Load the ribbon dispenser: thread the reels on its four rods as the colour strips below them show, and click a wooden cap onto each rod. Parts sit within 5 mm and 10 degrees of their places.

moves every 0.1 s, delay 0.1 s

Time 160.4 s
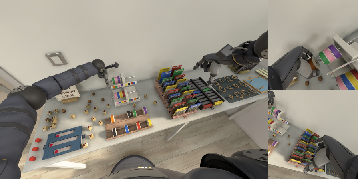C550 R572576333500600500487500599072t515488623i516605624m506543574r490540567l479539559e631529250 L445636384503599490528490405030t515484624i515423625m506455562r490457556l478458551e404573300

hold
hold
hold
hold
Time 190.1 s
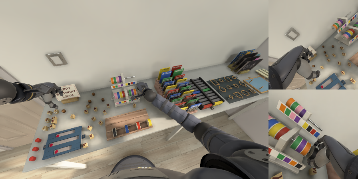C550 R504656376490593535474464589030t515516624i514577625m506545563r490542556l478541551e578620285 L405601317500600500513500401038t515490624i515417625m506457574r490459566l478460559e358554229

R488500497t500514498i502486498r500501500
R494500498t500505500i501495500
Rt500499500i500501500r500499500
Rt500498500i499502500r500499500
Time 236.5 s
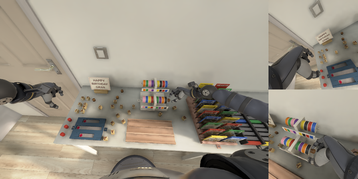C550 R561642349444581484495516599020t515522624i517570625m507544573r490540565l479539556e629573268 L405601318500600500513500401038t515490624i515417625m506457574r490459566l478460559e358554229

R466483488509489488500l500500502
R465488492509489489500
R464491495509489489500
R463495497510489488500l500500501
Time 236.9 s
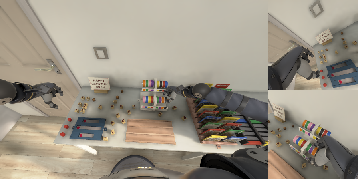C550 R546635343462592489481504598020t515522624i516571625m507544574r490540566l478539559e627575271 L405601317500600500513500401038t515490624i515417625m506457574r490459566l478460559e358554229

R463498500510489488500
R462501503509489489500e476525526
R461504505509489489500e471525528
R461509508509490488500e467526528
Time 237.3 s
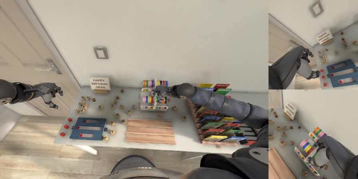C550 R530634344480598498464495593020t515522624i515571625m507544574r490540566l478539559e619586281 L405601317500600500513500401038t515490624i515417625m506457574r490459566l478460559e358554229

R460513510509490488500e463525528
R459516513509489489500
R459518515510489489500
R459519516510489488500
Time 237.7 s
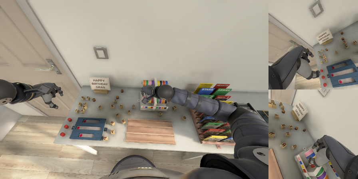C550 R511640349499599512446490584020t515522624i515571625m507544574r490540566l478539559e598599295 L405601317500600500513500401038t515490624i515417625m506457574r490459566l478460559e358554229

R459520516510489488500
R459521517510490489500
R459521517509490489500
R459521516509489489500e456503516
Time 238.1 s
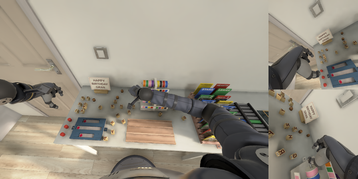C550 R495648356513596525433489574020t515522624i515571625m507544574r490540566l478539560e583604302 L405601317500600500513500401038t515490624i515417625m506457574r490459566l478460559e358554229

R459521516510489489500
R460521517510489489500
R460521517509489489500
R461521516509490489500
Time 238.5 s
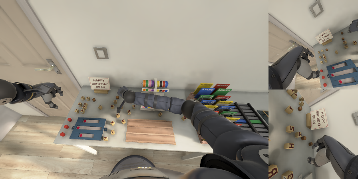C550 R477657364524588542420493560020t515522624i515571625m507544574r490540566l478539560e562605307 L405601317500600500513500401038t515490624i515417625m506457574r490459566l478460559e358554229

R464519514508491490500
R474514510506493493500
R484509507504495496500
R494505504
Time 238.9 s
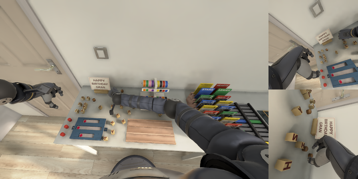C550 R462665371530578555412500548020t515522624i515571625m507544574r490540566l478539560e543604308 L405602317500600500513500401038t515490624i515417625m506457574r490459566l478460559e359554229

hold
hold
hold
hold
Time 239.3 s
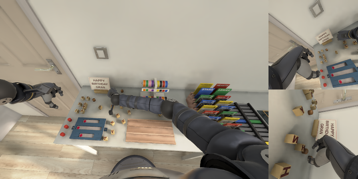C550 R460666372530577557411500546020t515522624i515571625m507544574r490540566l478539560e540604307 L405601317500600500513500401038t515490624i515417625m506457574r490459566l478460559e358554229

hold
hold
hold
hold
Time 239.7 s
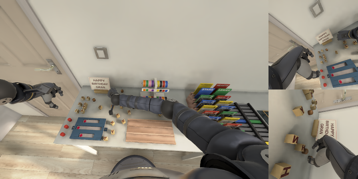C550 R460666372530577557411500546020t515522624i515571625m507544574r490540566l478539560e540604307 L405601317500600500513500401038t515490624i515417625m506457574r490459566l478460559e358554229

hold
hold
hold
R500500500
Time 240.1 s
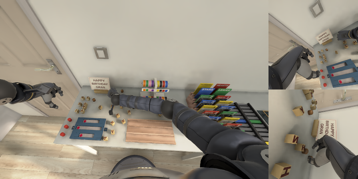C550 R460666372530577557411500546020t515522624i515571625m507544574r490540566l478539560e540604307 L405601317500600500513500401038t515490624i515417625m506457574r490459566l478460559e358554229

R500502500
R499508500
R499514500
R499516500
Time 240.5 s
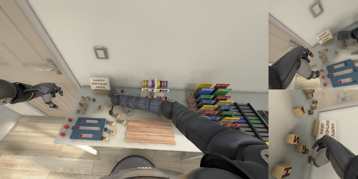C550 R460667372530577557411500547020t515522624i515571625m507544574r490540566l478539560e539605307 L405601317500600500513500401038t515490624i515417625m506457574r490459566l478460559e358554229

R499514500t500505500i500496500
R500508500t500509500i500491500
R500503500t500505499i500496499r500500499l501500499
R500501500t500502500i500498500r499500500l501500500
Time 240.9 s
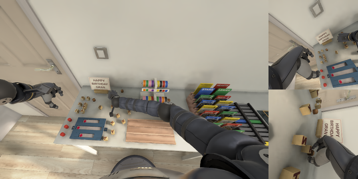C550 R460673372530577557411500547015t515526624i515568625m507544574r490540566l478539560e536607305 L405601317500600500513500401038t515490624i515417625m506457574r490459566l478460559e358554229

Ri500499500e500497502
Rt500505499i500495499m499500499r500500499
Rt501509498i501490498m500500497r500500497l500500497
Rt500511497i501489497
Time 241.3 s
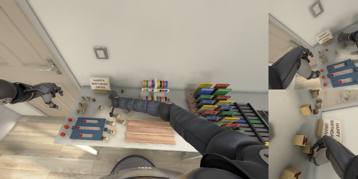C550 R460674372530577557411500546011t515528624i515565625m507544574r490540566l479539559e536606305 L405601317500600500513500401038t515490624i515417625m506457574r490459566l478460559e358554229

R500498500m500500497r500500497
R500491500m500500497r500500497l501501498
R500482499t501510497m500500497l501501498
R501469496499501502500m500500497r500500497l501501498
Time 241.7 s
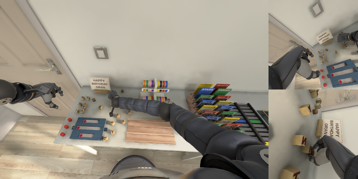C550 R460672372530577557411500546009t515530624i515563625m507544570r490540562l479540556e537606306 L405602317500600500513500401038t515490624i515417625m506457574r490459566l478460559e358554229

R502459491497503504500m500500497r500500497l500500498
R505457485495506507500e522492510
R509460480492508510500t501510498m500500497r500501497l500500498
R517466481491509511500
